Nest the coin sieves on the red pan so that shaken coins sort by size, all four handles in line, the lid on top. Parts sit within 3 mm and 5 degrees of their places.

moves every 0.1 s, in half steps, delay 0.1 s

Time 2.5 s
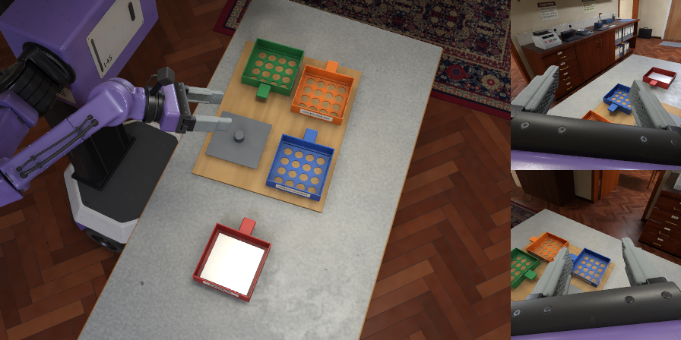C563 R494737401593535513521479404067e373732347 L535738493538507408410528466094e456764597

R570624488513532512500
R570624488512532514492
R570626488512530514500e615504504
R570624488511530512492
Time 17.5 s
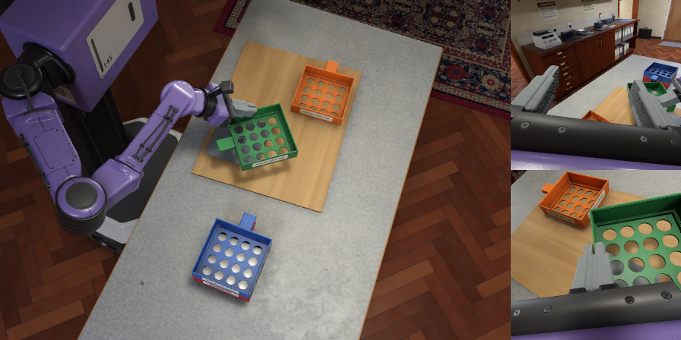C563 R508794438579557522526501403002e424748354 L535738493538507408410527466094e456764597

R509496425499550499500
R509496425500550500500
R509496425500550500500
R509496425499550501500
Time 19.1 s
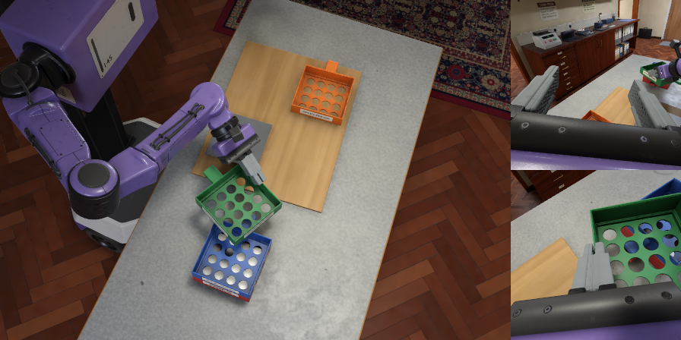C563 R513792388552557437423501437002e432739359 L535738493538507408410527466094e456764597

R499498429499550501500
R499498429499550501500
R499498429500548500500
R498498431500548500500
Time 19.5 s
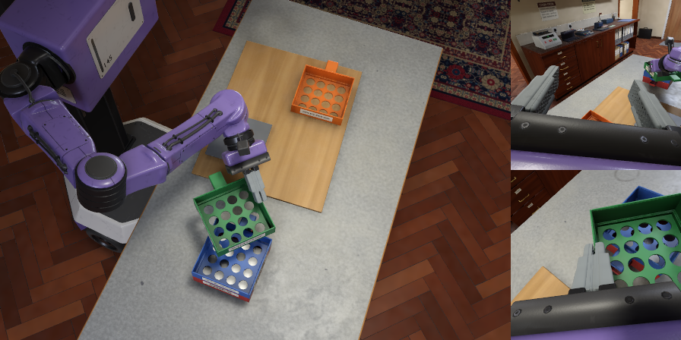C563 R513792376532557424408500461002e435738362 L535738494538507408410527466094e456764597

R498498431500550500500
R498498431497550500500
R497500432499550501500
R498500434500548500500
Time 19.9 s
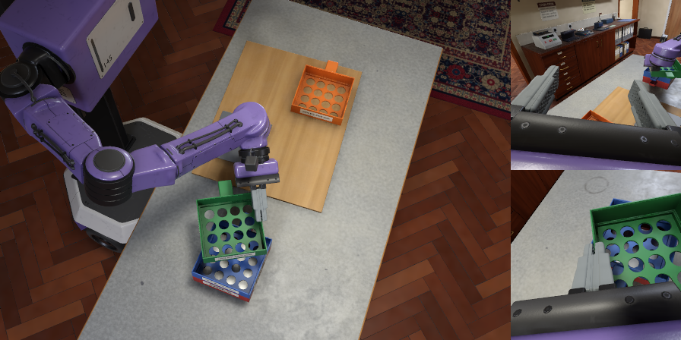C563 R513792362506557418400500492002e440737366 L535738493538507408410527466094e456764597

R498500434500548500500
R497500435500548500500
R498500439500546500500
R499500448500542500500
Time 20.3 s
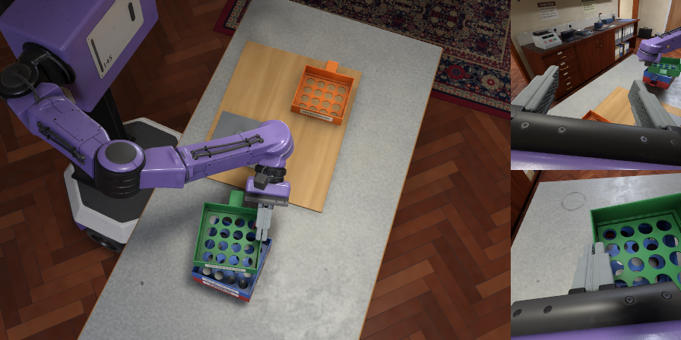C563 R512792352483557420402500520002e444739371 L535738493538507408410528466094e456764597

R501500457499534499500
R498500469499524499500
R498498482499514499500
hold
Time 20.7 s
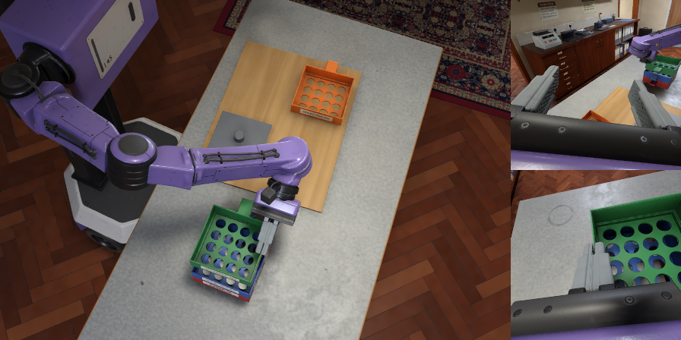C563 R512792346471557423407500536002e448741376 L535738493538507408410527466094e456764597

hold
hold
R500500500
R500500500500500503500
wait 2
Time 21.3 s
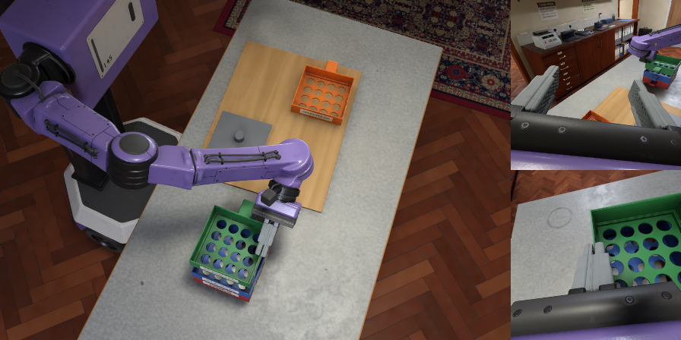C563 R512792345470557423407501537002e448741376 L535738493538507408410527466094e456764597

hold
R502508491501500501500
R503516484502500504500
R505520483
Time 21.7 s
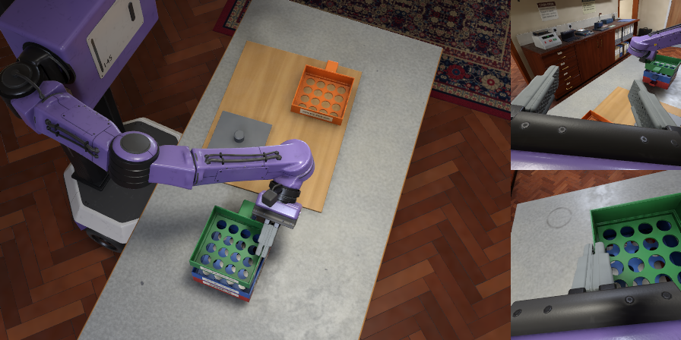C563 R512793345469557424407499537002e448742376 L535738494538507408410528466094e456764597

R502520489
R501518496
R499516499
R497514500
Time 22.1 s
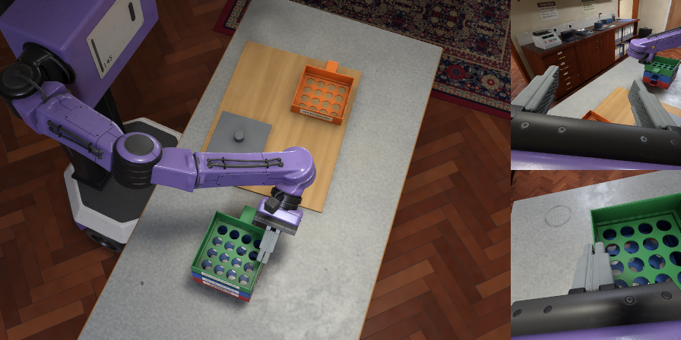C563 R513797343468557424407498537002e449745378 L535738493538507408410527466094e456764597

R500512500
R500508500
hold
hold
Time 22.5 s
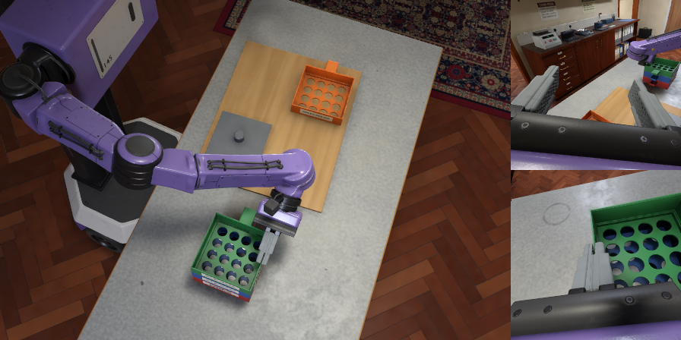C563 R513798343469557424407498537002e449746378 L535738493538507408410527466094e456764597

hold
R500500500500500500525
hold
hold
hold
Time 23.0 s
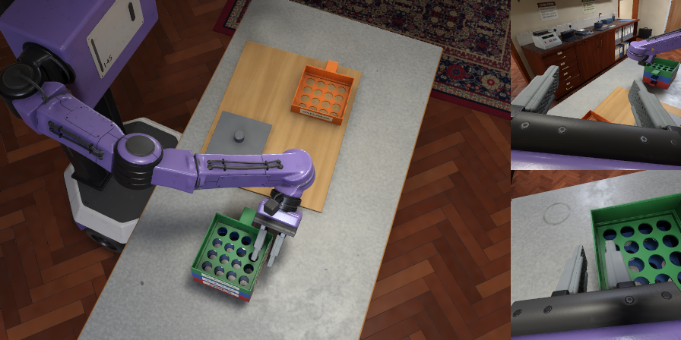C563 R513798343469557424407498537027e449746378 L535738494538507408410527466094e456764597

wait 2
R502482504
R505462513
R510436531500494500500
R518426552500486500500
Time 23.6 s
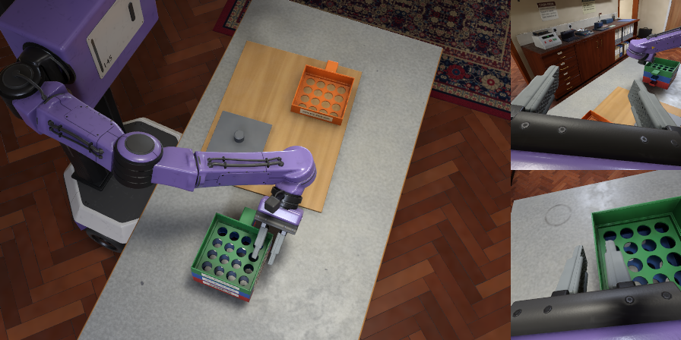C563 R514795344469557424407498537027e449745378 L535738493538507408410527466094e456764597

R526444572500474500500e496462499
R533472589500462500500
R535498599500454500500
R536508603500452500500
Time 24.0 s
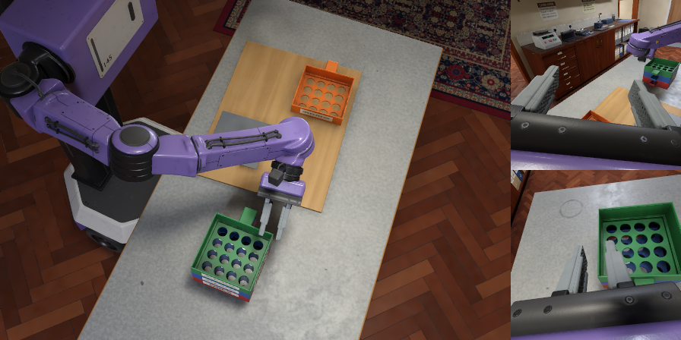C563 R519787358484557419402498518027e449738378 L535738494538507408410528466094e456764597

R538512604501452499500
R538512607501452499500
R538514607501450499500
R538514607499450499500
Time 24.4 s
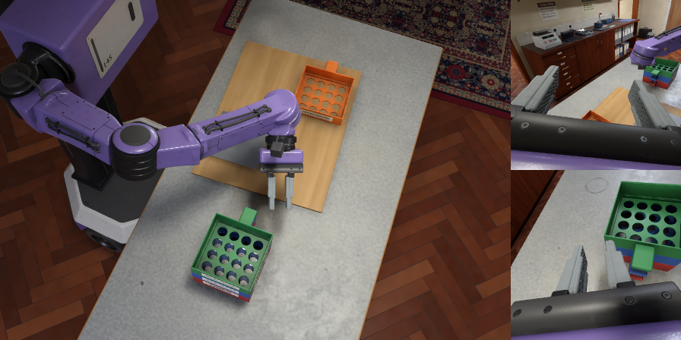C563 R525789376507557418400499491027e450738379 L535738494538507408410527466094e456764597

R536516609499450499500
R538516610500450500500
R537516611501450499500
R538516610501450499500
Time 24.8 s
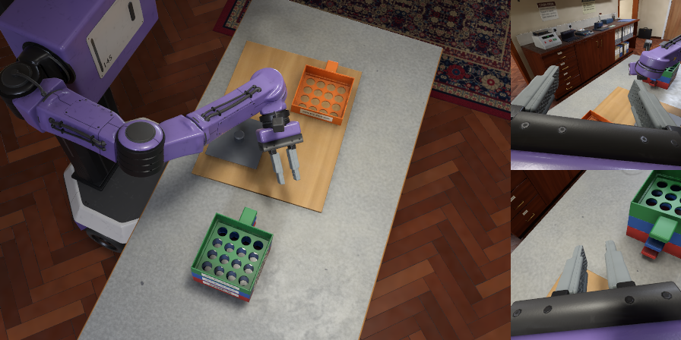C563 R530791391527556422406499466027e452740382 L535738493538507408410527466094e456764597

R537518611501450499500
R537520611499450499500
R535520613499450499500
R535520613499450499500
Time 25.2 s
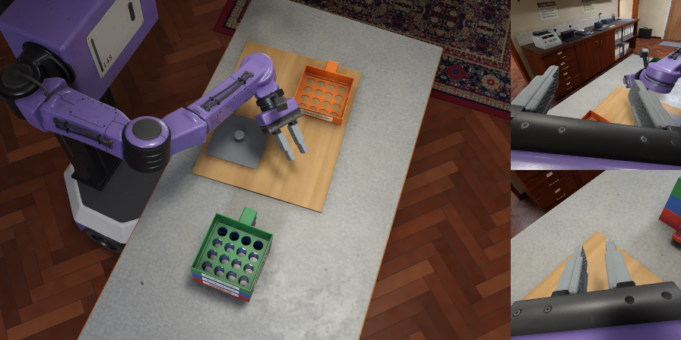C563 R536794410548556433419499441027e454743386 L535738493538507408410527466094e456764597

R534520614501450499500e510536525
R534522614501450499500e510540528
R534522614501450499500
R532524613501450499500
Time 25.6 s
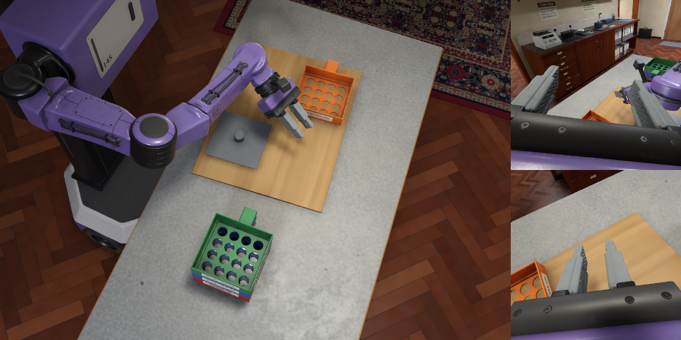C563 R541797429565556449438500421027e456748391 L535738494538507408410528466094e456764597

R531522609501452499500
R526522599500456497500
R521518578500466497500
R516512557500474500500
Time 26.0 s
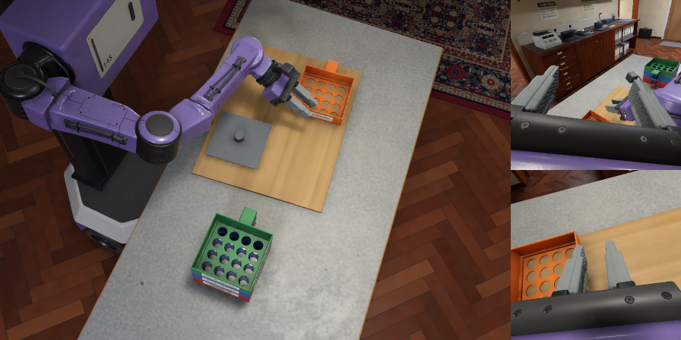C563 R546801448578555469463500407027e457755397 L535738494538507408410527466094e456764597

R510506531500486500500
hold
R502502504
hold
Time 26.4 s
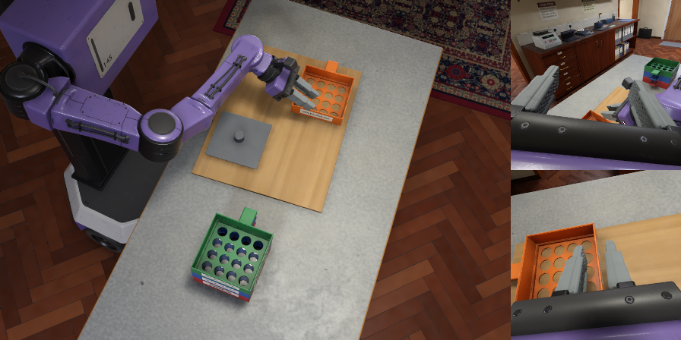C563 R548802452579555474469500405027e457756398 L535738494538507408410527466094e456764597

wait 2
R507514498
R515528498500498500500
R522542496
R525546493
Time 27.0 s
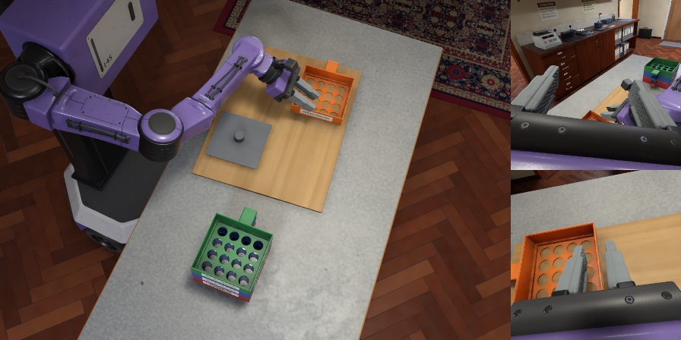C563 R549804452579555474469500405027e457757399 L535738494538507408410528466094e456764597

R522544493
R518536495
R511524497
hold
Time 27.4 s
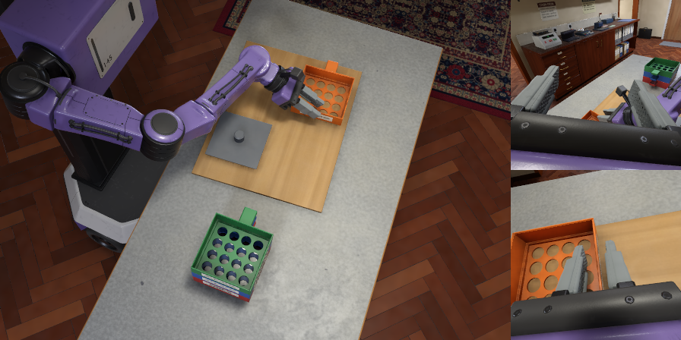C563 R553812451579555475470500405027e457762402 L535738494538507408410527466094e456764597

hold
hold
R500500500500500500473
hold
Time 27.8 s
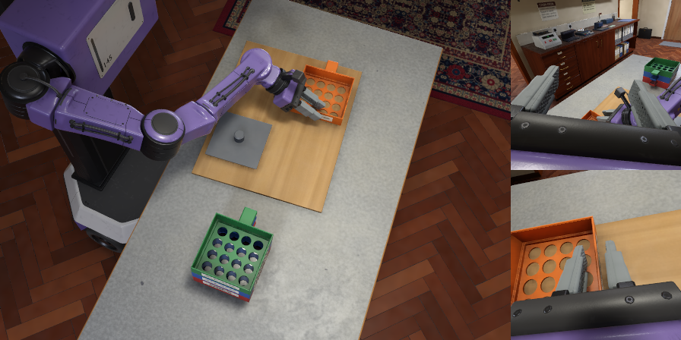C563 R553813451580555475470500405027e457762402 L535738494538507408410527466094e456764597

hold
hold
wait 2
R497478497
R494458492
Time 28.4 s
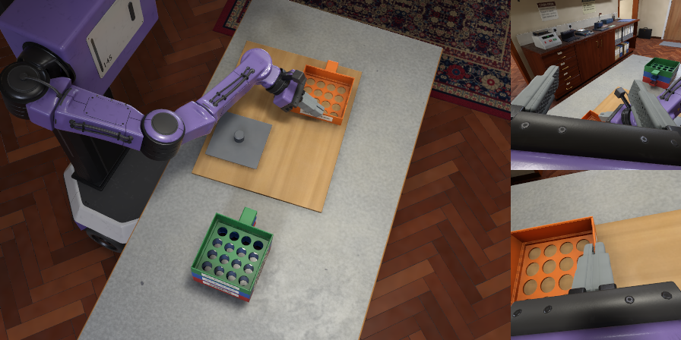C563 R553813451580555475470500405002e457762402 L535738494538507408410527466094e456764597

R483436468
R469428439501502499500
R453432409
R442442388500504500500e452466381
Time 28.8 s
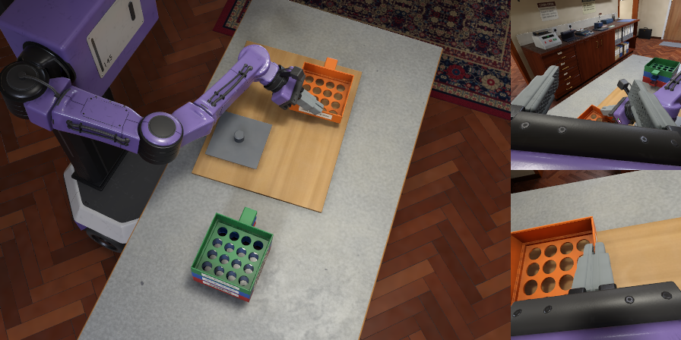C563 R551805447580555475470500405002e456758396 L535738494538507408410527466094e456764597

R437452376
R434456373500504500500
R434460373
R433462372500504500500
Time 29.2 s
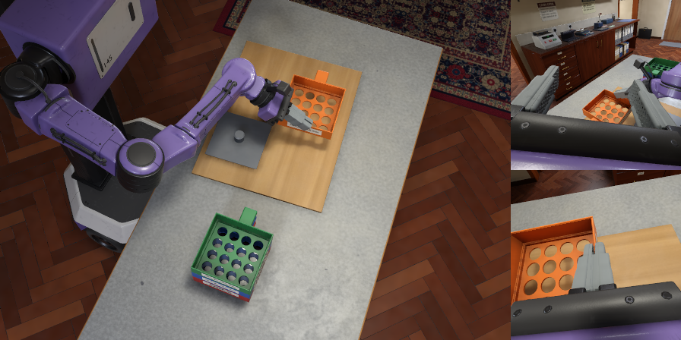C563 R540795426580555474469500405002e445751372 L535738493537507408410527466094e456764597

R433466369
R433468369500504500500
R431472367
R430474369
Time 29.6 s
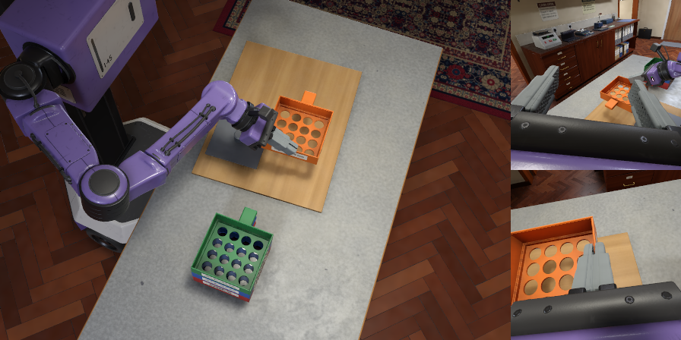C563 R530790404579555473468500405002e428747356 L535738493537507408410527466094e456764597

R431476367500504500500
R431478367
R431482367
R431486367
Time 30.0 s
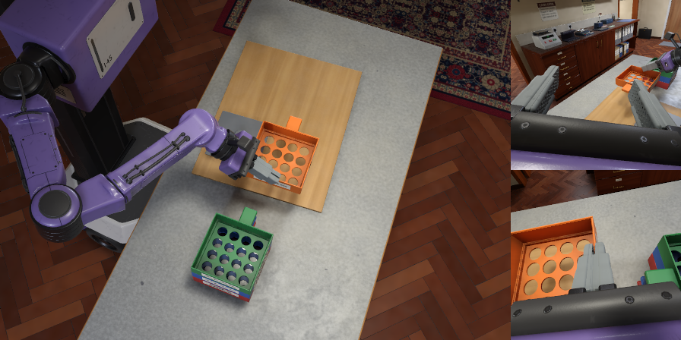C563 R518786383579555472466500406002e406746347 L535738493537507408410527466094e456764597

R430488369501504499500
R430490369
R430492369500504500500
R431494370
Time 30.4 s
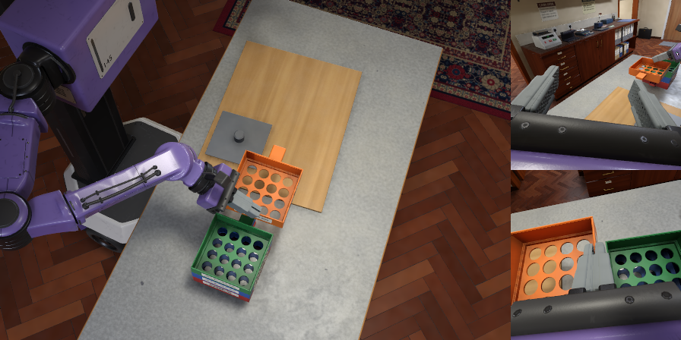C563 R509784364578555471465500406002e390745345 L535738493537507408410528466094e456764597

R434498376500504500500
R439500385
R452500408
R464500432
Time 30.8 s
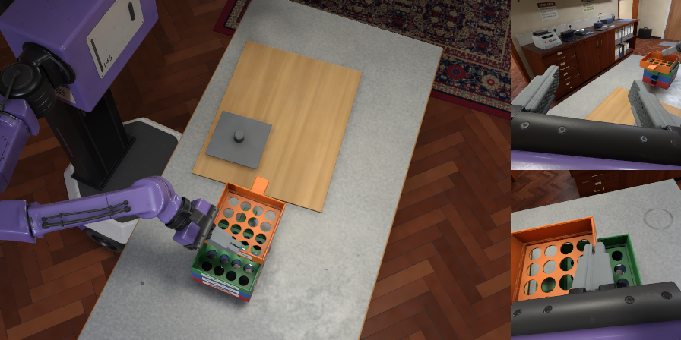C563 R497784341578555469464500407002e370745347 L535738493537507408410528466094e456764597

R480500460
hold
hold
hold
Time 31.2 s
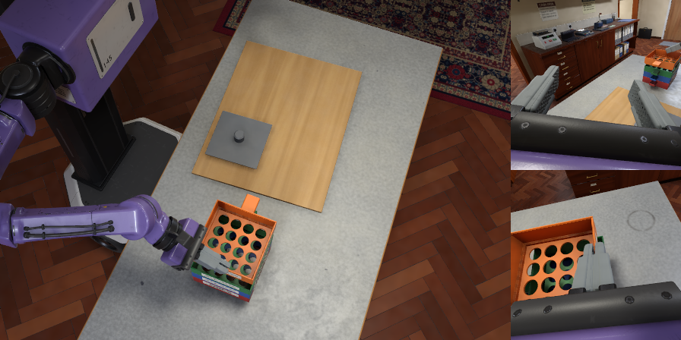C563 R494784334578555469463500407002e367745348 L535738493538507408410528466094e456764597

hold
R495506493503500500500
R492512488
R491516486
R494516492
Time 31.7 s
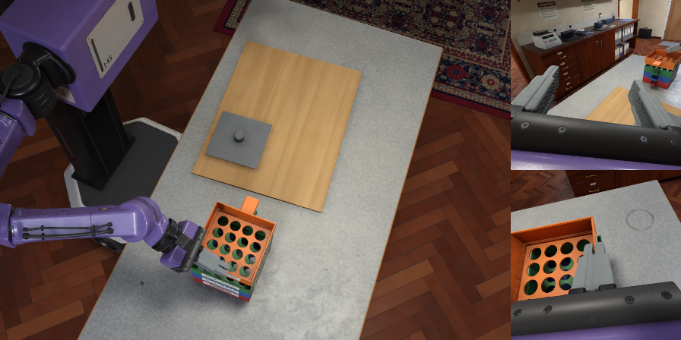C563 R493785333578555470463501407002e366745348 L535738493538507408410527466094e456764597

R497516497501500499500
R500516500
R500514500
R500512500
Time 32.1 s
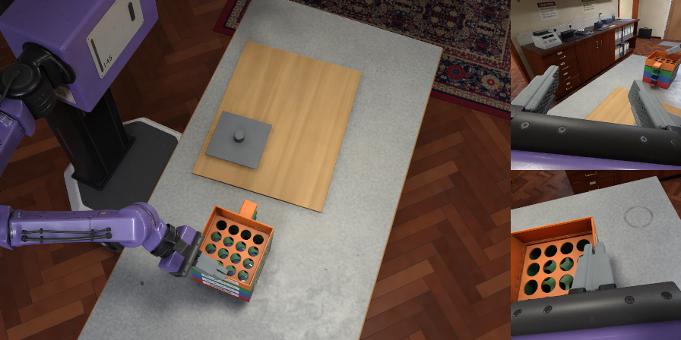C563 R492788332578555470463501407002e366745348 L535738493538507408410528466094e456764597

R500508500
hold
hold
hold
